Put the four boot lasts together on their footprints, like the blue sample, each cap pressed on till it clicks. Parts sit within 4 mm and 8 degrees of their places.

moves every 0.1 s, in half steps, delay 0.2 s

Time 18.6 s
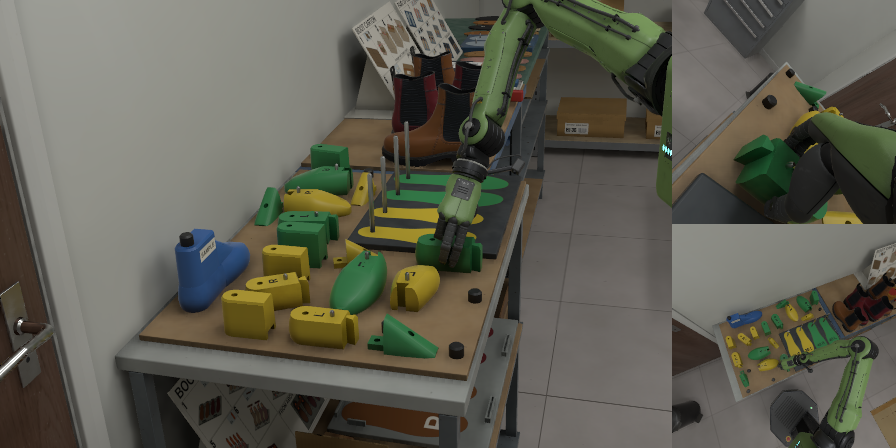C524 R540674604476597509468500405050t515514624i524579625m507579625r490540559e585571660

R500474500e502476502
R500458500r500501499e500462500
R502444498e500450498
R502436498e497446496
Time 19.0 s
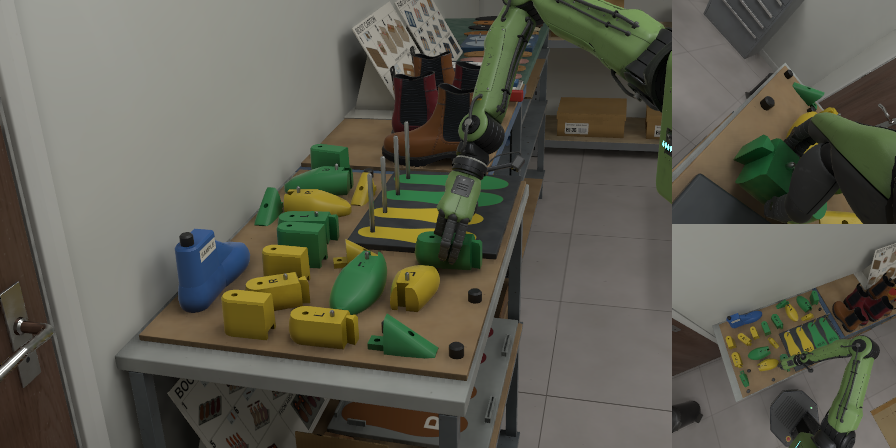C524 R540671604476597508468500405050t515514625i524579625m507579625r490541557e586566660

R502442500e500450498
R503446504e500454500
R505448505e500454500
R505448505e500454500
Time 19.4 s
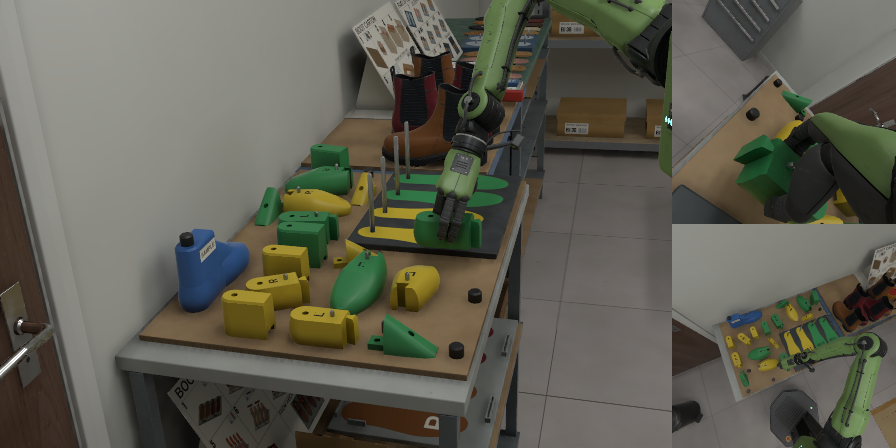C524 R539660603475597508468500405050t515514625i524579625m507579625r490542556e585555660

R505448503e500456500
R505446503e500454500
R505446503e500454500
R505448503e500454500
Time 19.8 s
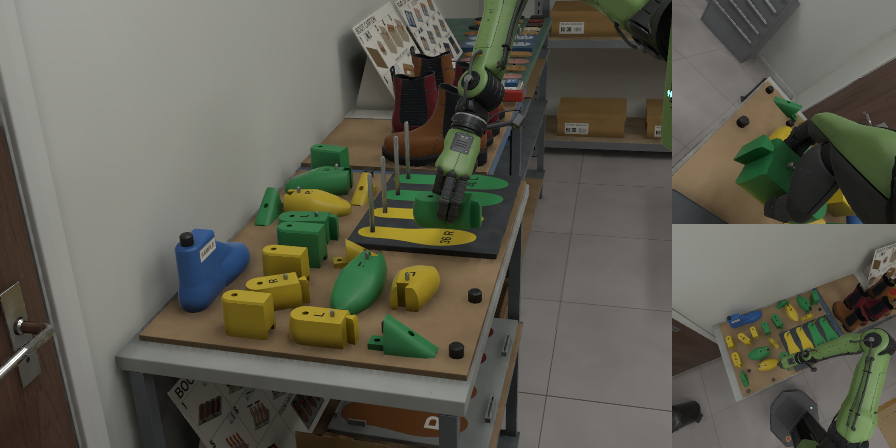C524 R539650604475597508468500405050t515514625i524579625m507579625r490542556e585545660

R505452503t506548483i497474494r500501499e500456502
R505460503e503460504
R503474504e503476504
hold
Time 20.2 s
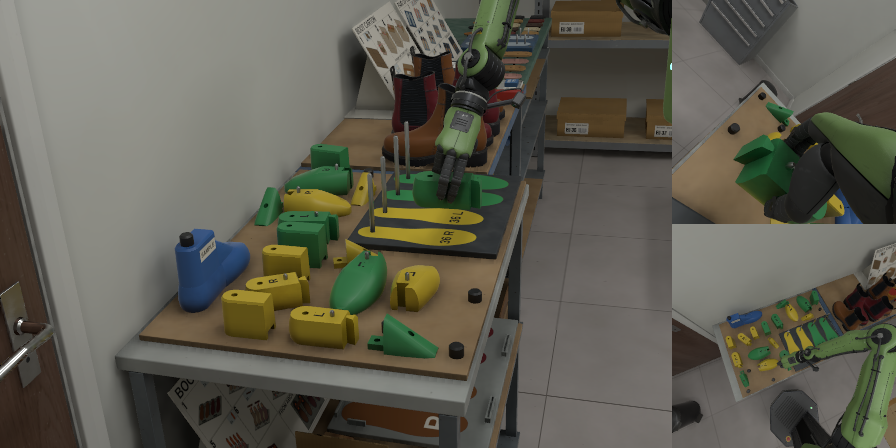C524 R540640604475597508468500405050t516514625i524579625m507579625r490543556e586536660

R500498498
hold
hold
hold
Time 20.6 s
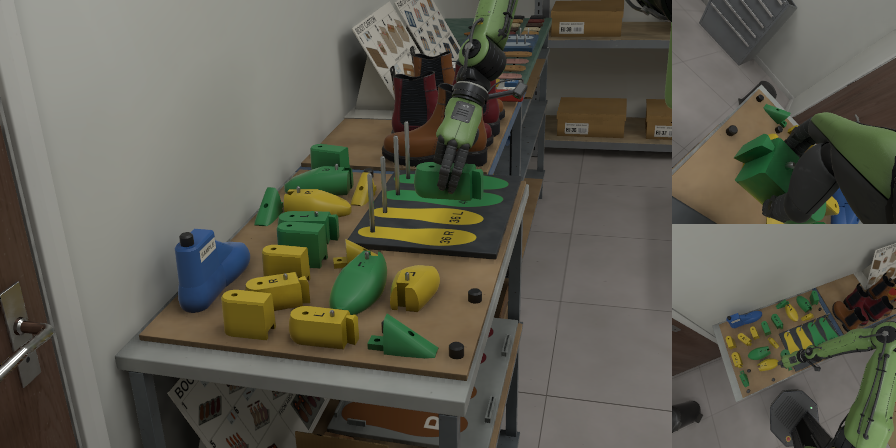C524 R540638604476597508468500405050t517514625i524579625m506579625r490543555e586535661

R479496518500500502500
R455494541498500502500
R437490563498500502500
R433486574498500502500t503548483
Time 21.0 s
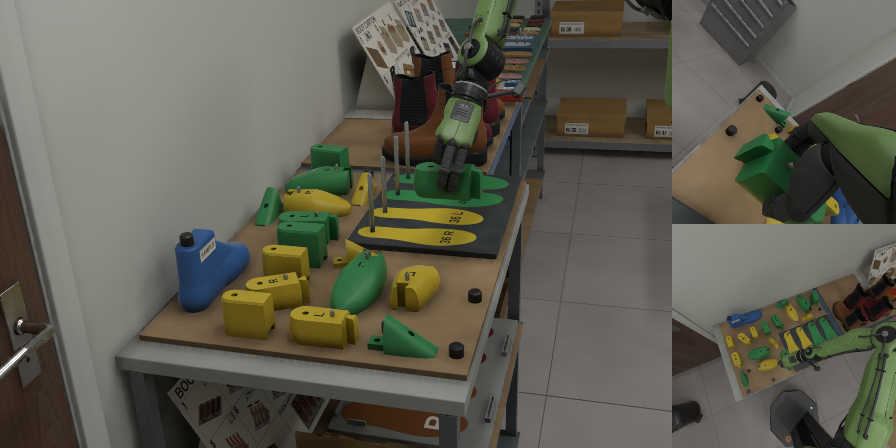C524 R537638607475596509468500405050t517514625i524579625m506579625r490543555e586535661

R436480582
R445478586500498500500
R456480590502494500500
R468484596504492497500
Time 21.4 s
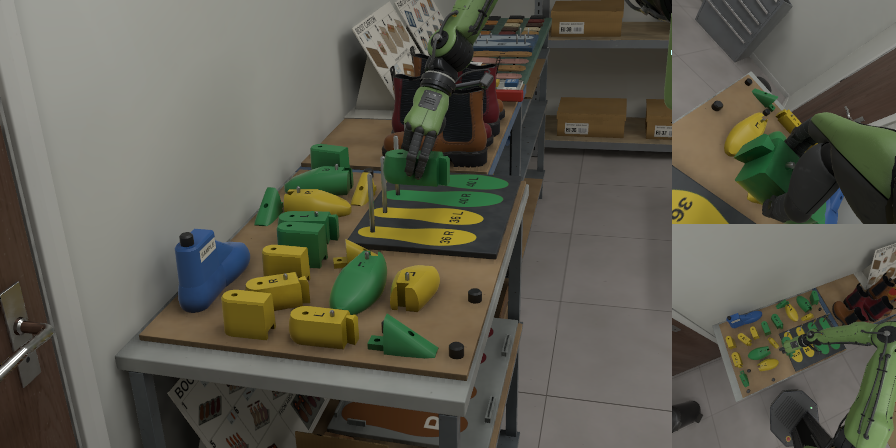C524 R524635623474596507468498405050t517514625i524579625m506579625r490543555e586534661

R481488600504492497500
R489490602504494497500t502548483
R502492604
R510492604
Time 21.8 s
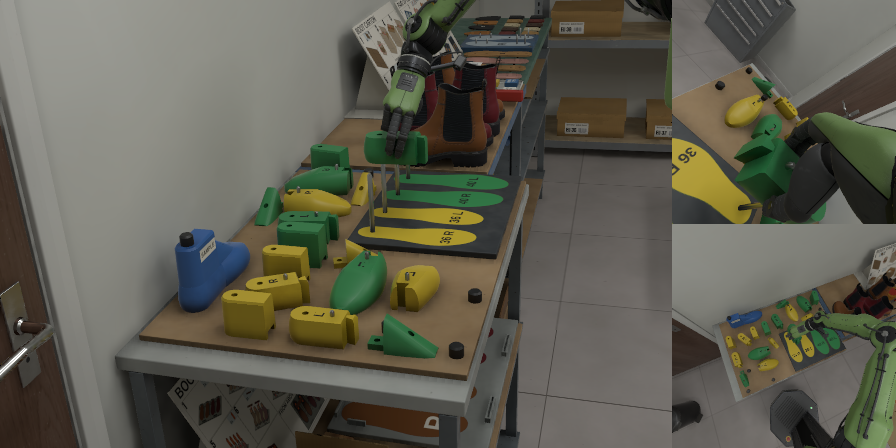C524 R518632643475597506474500404050t517514625i524579625m506579625r490543555e586536661

R518494602
R524492601504502501500
R531492598
R536492591502504502500
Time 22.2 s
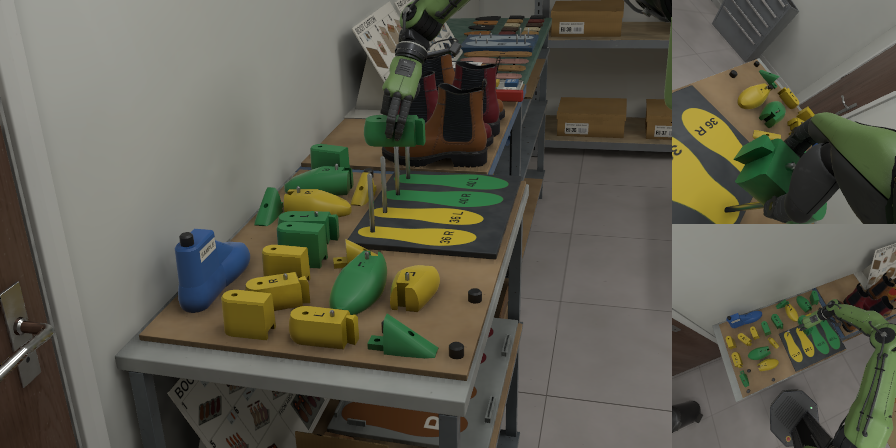C524 R520630665475597507474501403050t515514625i524579625m506579625r490543555e589542664

R532492571502504502500
R523492546502504502500
R510494522
R503498506
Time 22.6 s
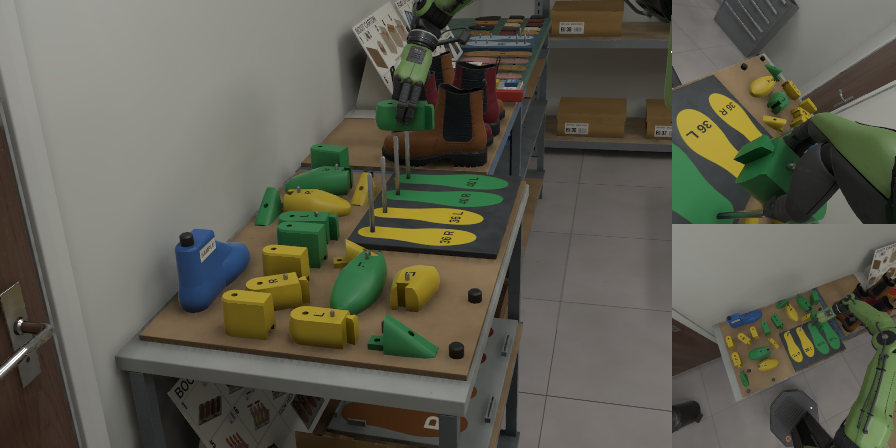C524 R527629682474596509472501404050t515514625i524579625m506579625r490543555e593546666

hold
hold
R500498500500502500500
R500500500500504500500
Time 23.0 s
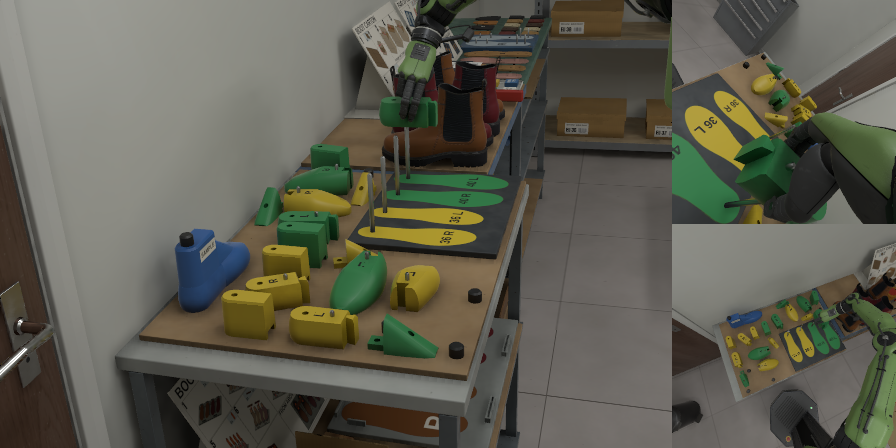C524 R528629684474596509471502404050t515514625i524579625m506579625r490543555e593546666

hold
hold
hold
hold
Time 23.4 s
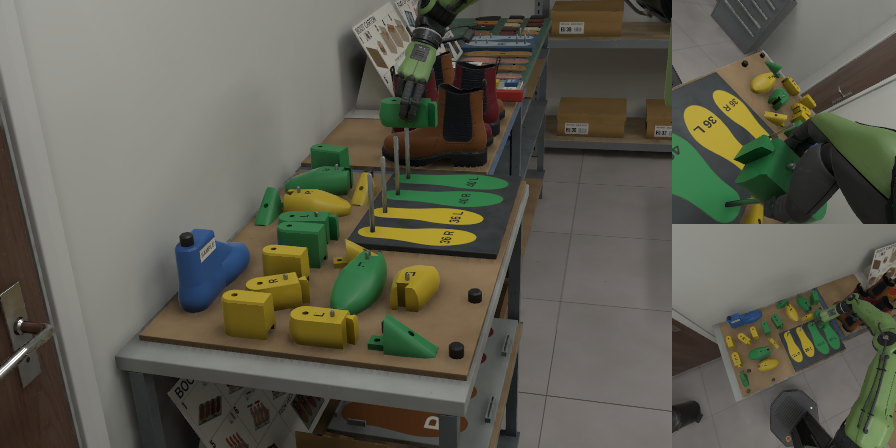C524 R528629684475596510470501405050t515514625i524579625m506579625r490543555e593546666

hold
R500508500e498510498
R500524500e498526498
R500538500e498540498
R500542500e498544498
R500536500e498538498
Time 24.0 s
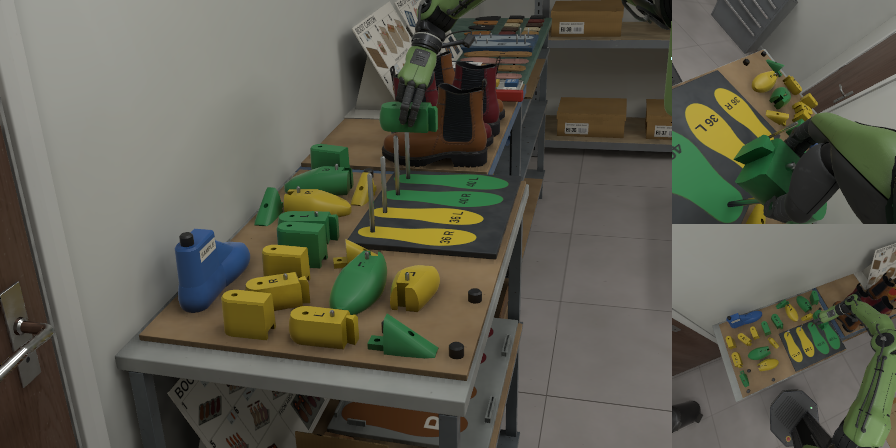C524 R528634684475596510470502405050t515514625i524579625m506579625r490543555e593551666

R500520498e498524498
hold
R500496498
hold
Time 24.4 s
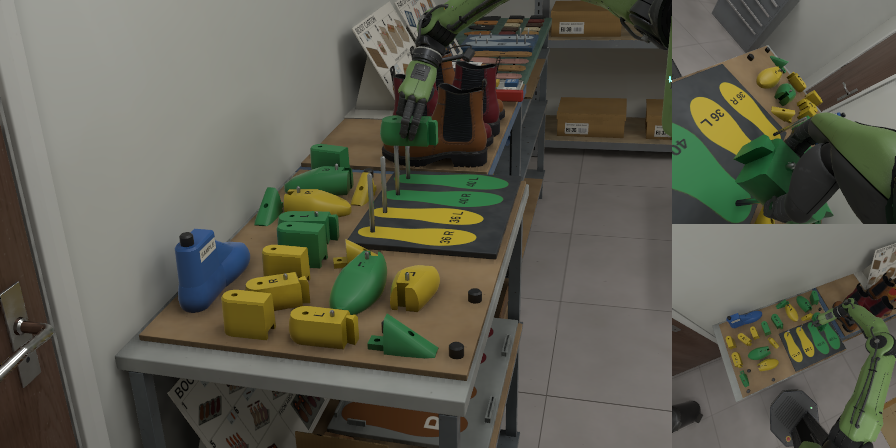C524 R528639684475596510470501405050t515514625i524579625m506579625r490543555e593556666

hold
hold
R500502500
R500512500e498514498
R500528500e498530498
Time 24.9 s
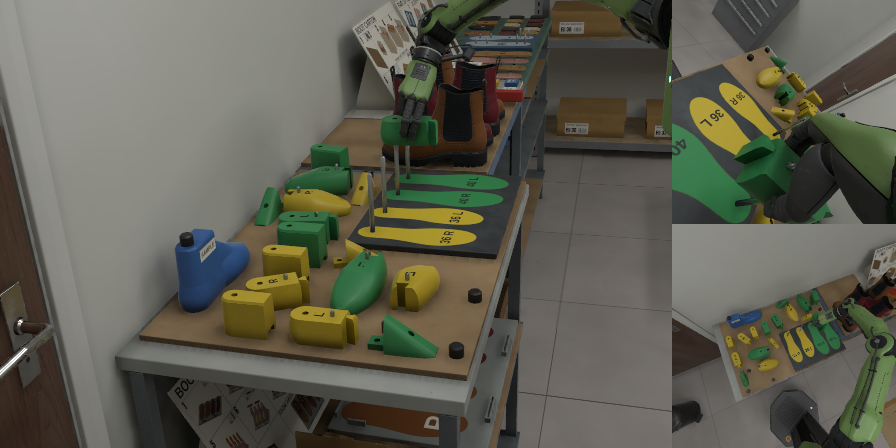C524 R528639684475596509470501405050t515514625i524579625m506579625r490543555e593556666

R498542500e498542498
R498552500e498546500
R500554500e500546500
R500550500e500546500
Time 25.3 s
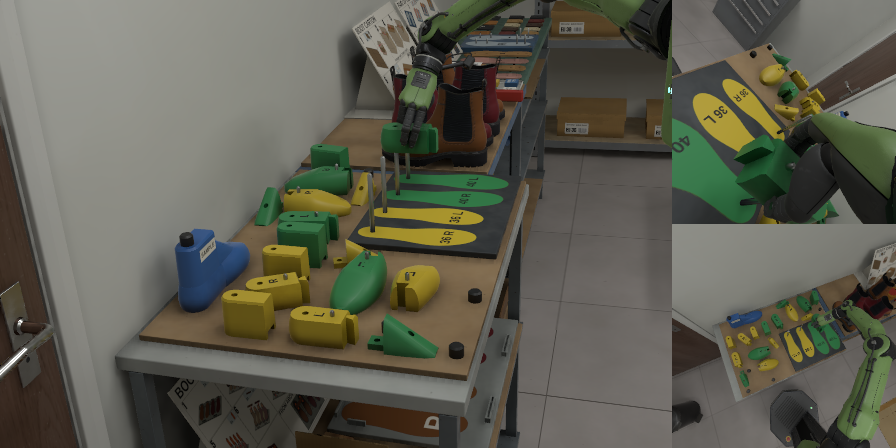C524 R528646684475596510469502405050t515514625i524579625m506579625r490543555e593564666

R498546498e498546500
R498544498e498544498
R498544500e498544498
R498546500e498544498
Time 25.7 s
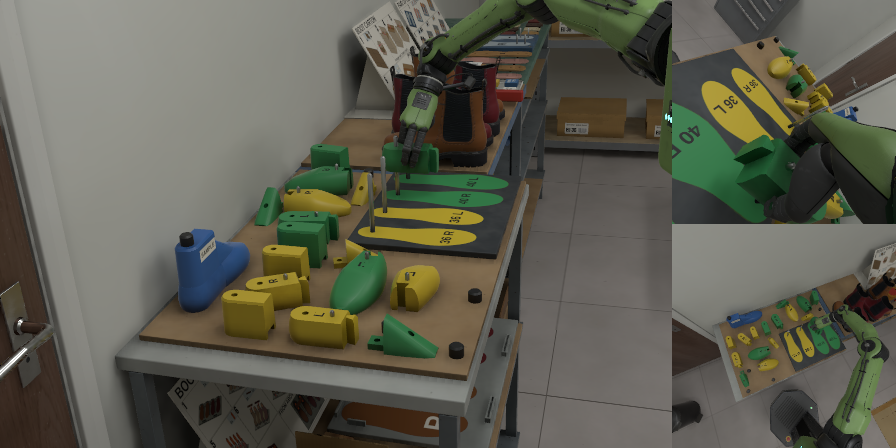C524 R528657684475596510469502405050t515514625i524579625m506579625r490543555e593574666

R498546500e498544498
R498542500e498544498
R498534500e498542498
R498520500e498528498
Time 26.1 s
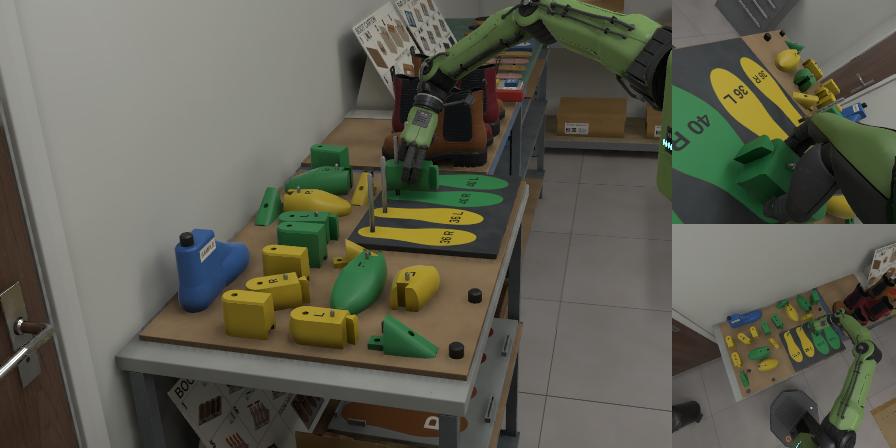C524 R528667684475596510469502405050t515514625i524579625m506579625r490543555e593584666

hold
R500500500
hold
hold
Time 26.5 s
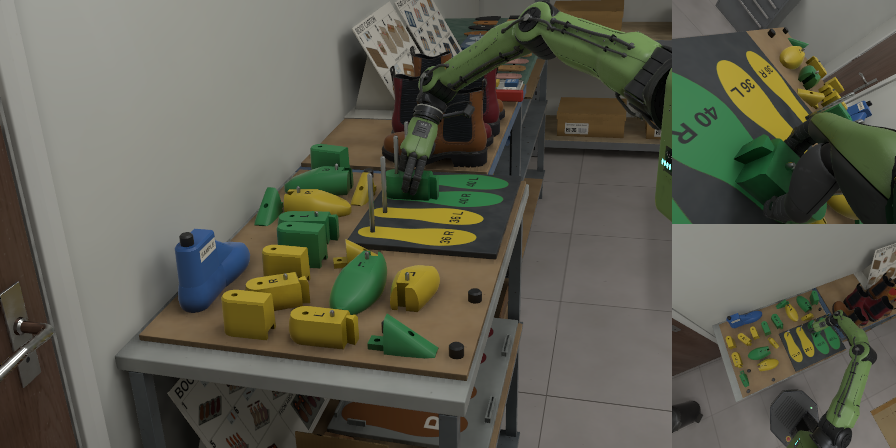C524 R528671684475596510470501405050t515514625i524579625m506579625r490543555e593588666

R500502500t502542487i498478496m499478493
Rt500518497i499491499m500491498
Rt500499500i500501500m500501500
Rt500498500i500502500m500502500
Rt500498500i500503500m500503500
Rt500497500i500504500m500504500
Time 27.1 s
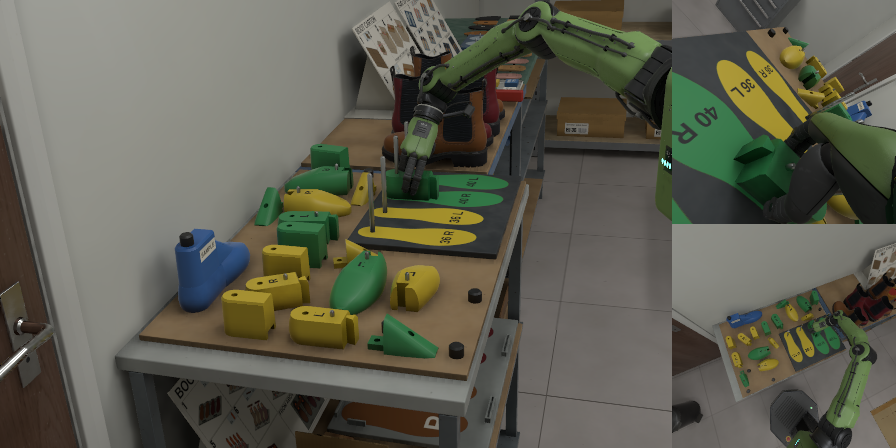C524 R528671684475596510470501405054t516511625i524580625m506580625r490543555e593588666

R500500498500500498500t500490499i500510500m500509500r500498504
R500500498t500492499m500509500r500497506
Rt500496500i500504500m500504500r500498508
hold
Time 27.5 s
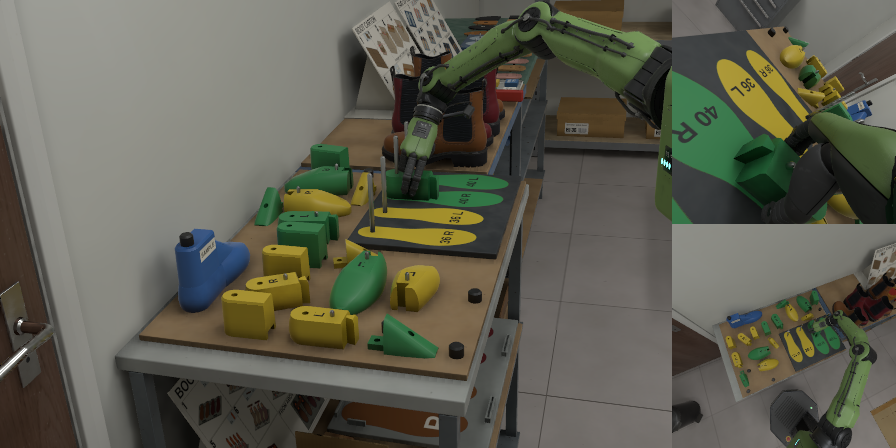C524 R528671684475596510469502405068t515504624i524588626m506587625r490542558e593588666

Rt500502501r500500504
Rt500502500
hold
Rr500500501
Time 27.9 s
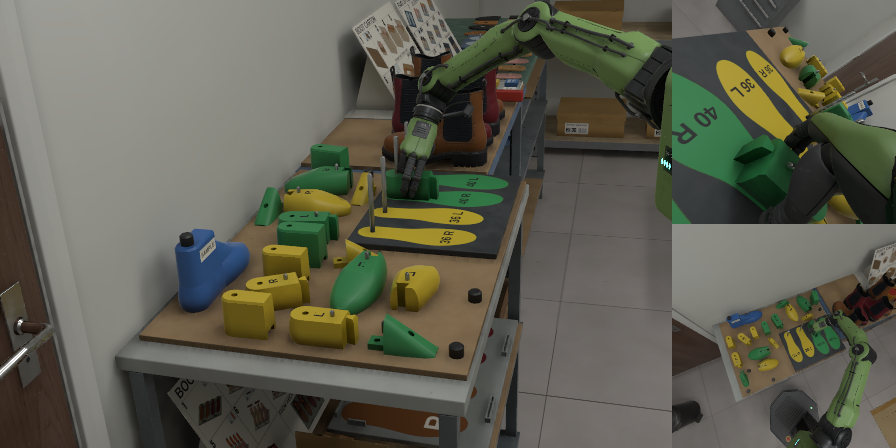C524 R528671684475596510469502405070t515504624i524590625m506589625r490540565e593588666

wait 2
R500494500
R500482500e500484500
R500468500e500468500
R502456498e500458500
R502446498e500454500
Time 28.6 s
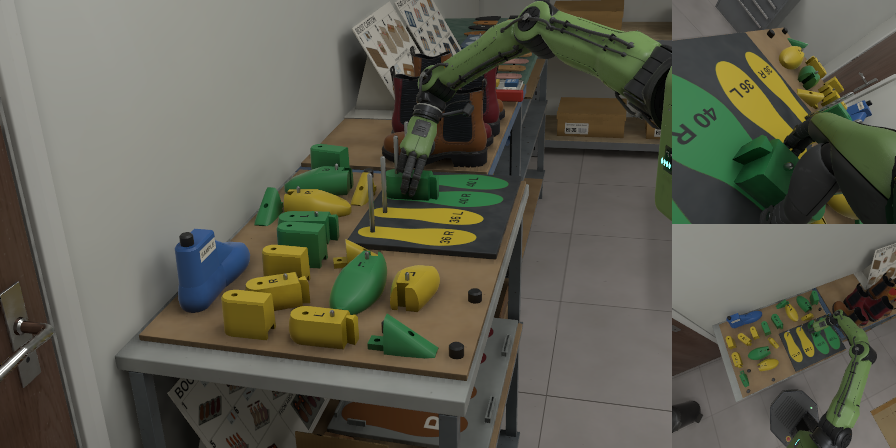C524 R528668684475596509469501405070t515504624i524590625m506589625r490540566e593585666

R502444498e500452500
R500448500e500454500
R502454498e500454500
R502454498e500454500
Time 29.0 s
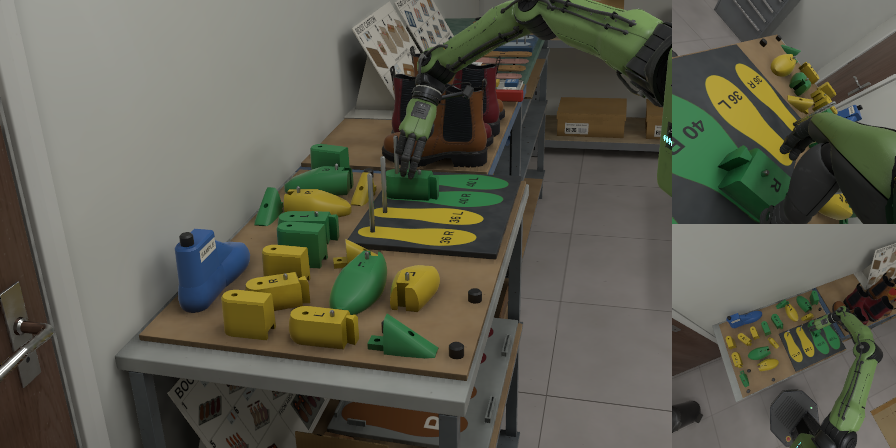C524 R528658684475597509470501405070t515504624i524590625m506589625r490540566e593574666

R502452498e500454500
R502452500e500454500
R502452500e500454500
R502454498e500454500
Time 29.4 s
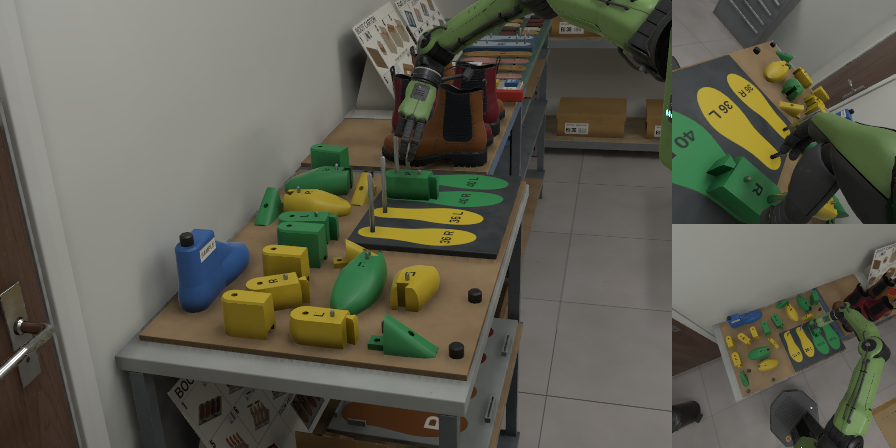C524 R528648684475597509470501405070t515504624i524590625m506589625r490540566e593564666

R502456498e500454500
R502464498e502456502
R502476500e502470502
hold
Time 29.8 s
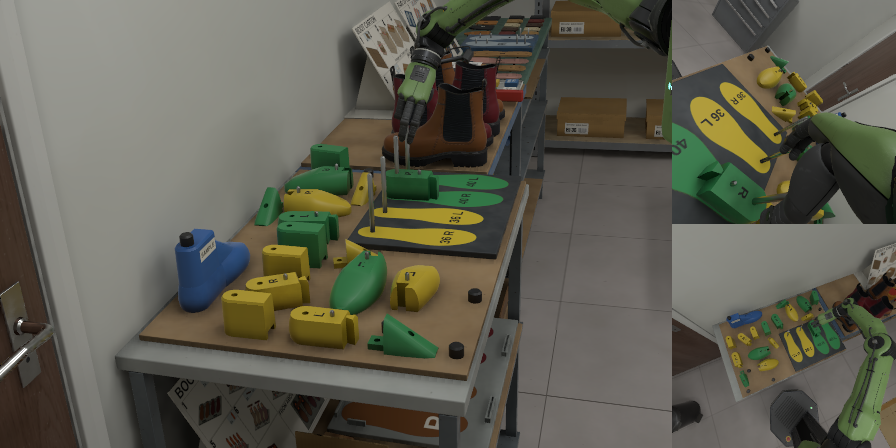C524 R528637684475596509470501405070t515504624i524590625m506589625r490540566e593555666

hold
R498500500
hold
hold
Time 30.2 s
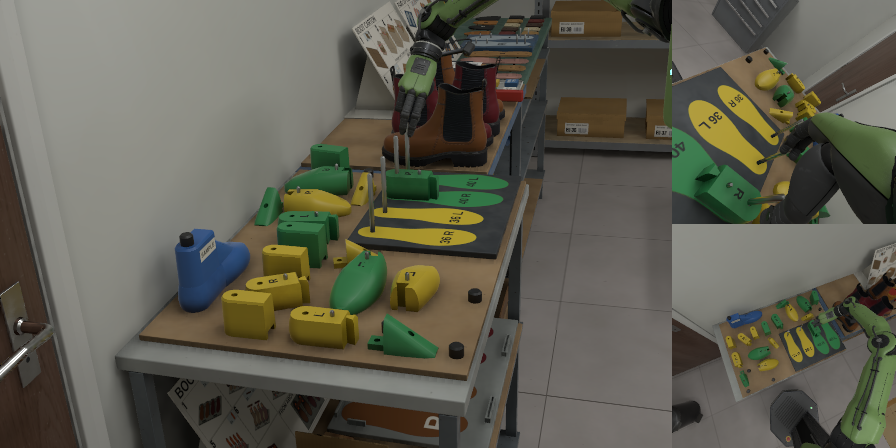C524 R528637684475596510469502405070t515504624i524590625m506589625r490540566e593553666

B501500502
B506500513
B513500532
R493502495 B521501550
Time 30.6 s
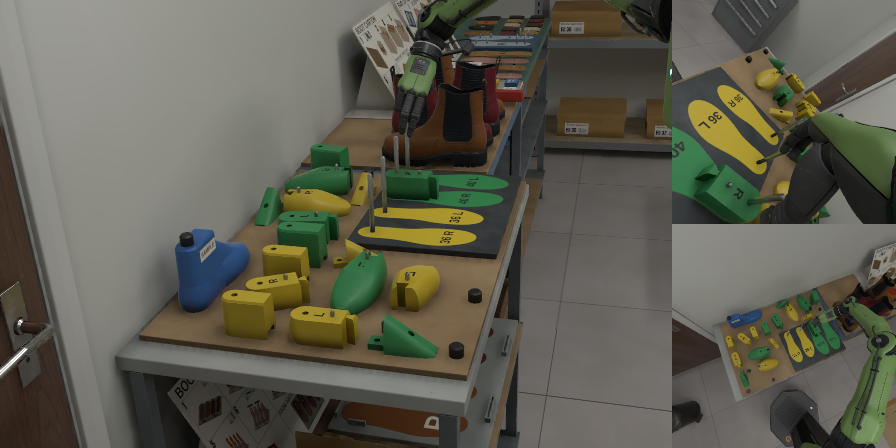C524 R527636684475596509470502405070t515504624i524590625m506589625r490540566e591553665

R488502492 B525501561
B527502562
B524501556
B518501543
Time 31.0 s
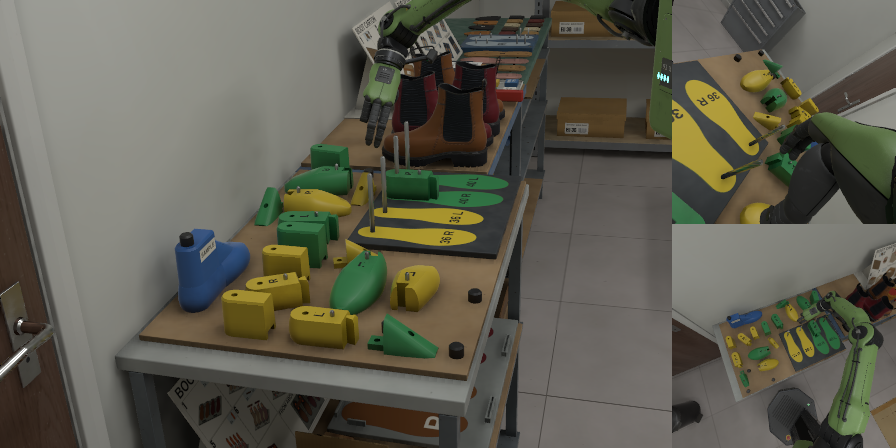C524 R500637663474596506484502401070t515504624i524590625m506589625r490540566e563553653

B510500524
R507498505 B503500512
R507498507 B500500515
R503498504 B499500531
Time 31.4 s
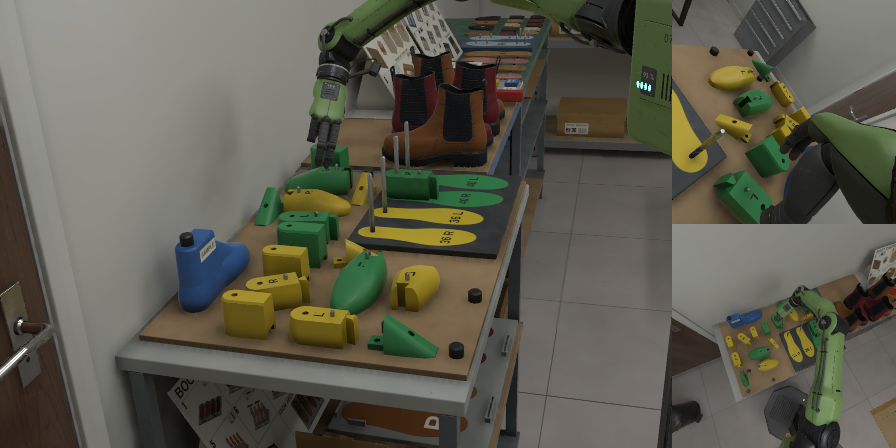C524 R481636644474597503495502400070t515504624i524590625m506589625r490540566e549553644

B500500549
R494500491 B500500562
B501500569
B500500571
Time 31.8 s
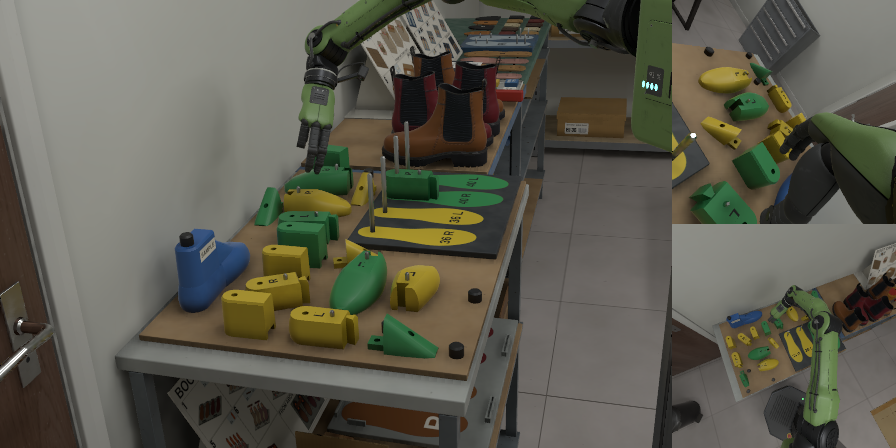C524 R473636630473596500505501400070t515504624i524590625m506589625r490540566e537553633

R502498500 B500500568
B500500560
B500500548
R500500502 B500500531
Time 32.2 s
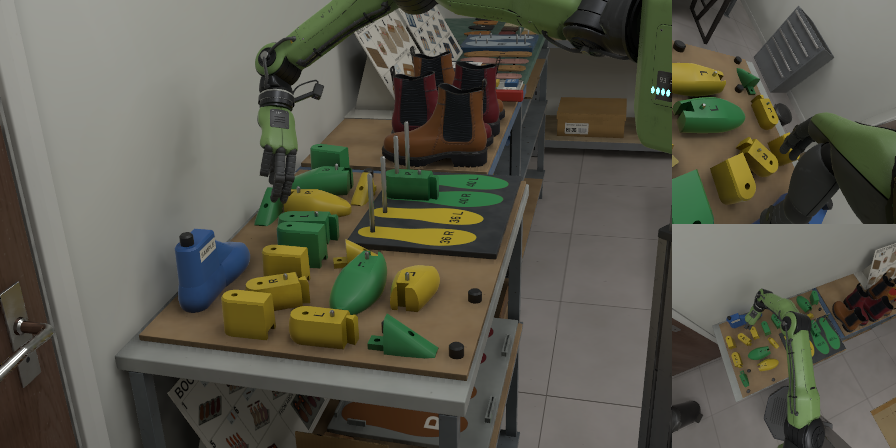C524 R458636595474596495525502403070t515504624i524590625m506589625r490540566e521553612

B500500514
R502500508
hold
hold
